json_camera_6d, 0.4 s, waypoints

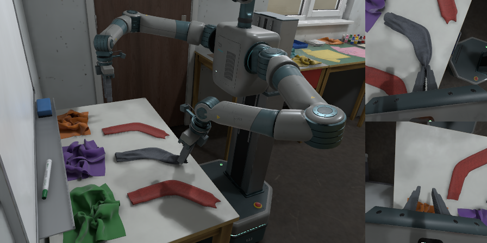R -357 -117 1358, -5 87 49, 43 46 -77, 38. L -1 144 1079, -32 71 63, 57 -38 73, 5. Base. Camera 1469, 5 -87 -49
{"right": {"position": [-0.357, -0.117, 1.358], "rotation": [0.900, -0.177, 0.398, 0.433, 0.461, -0.775], "gripper": 0.038}, "left": {"position": [-0.001, 0.144, 1.079], "rotation": [-0.752, -0.594, 0.285, 0.574, -0.378, 0.727], "gripper": 0.005}, "base": [0.000, 0.000, 0.000]}

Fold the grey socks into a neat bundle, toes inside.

{"right": {"position": [-0.357, -0.117, 1.358], "rotation": [0.900, -0.176, 0.398, 0.433, 0.461, -0.775], "gripper": 0.038}, "left": {"position": [-0.007, 0.122, 1.072], "rotation": [-0.812, -0.381, 0.442, 0.573, -0.374, 0.729], "gripper": 0.003}, "base": [0.000, 0.000, 0.000]}
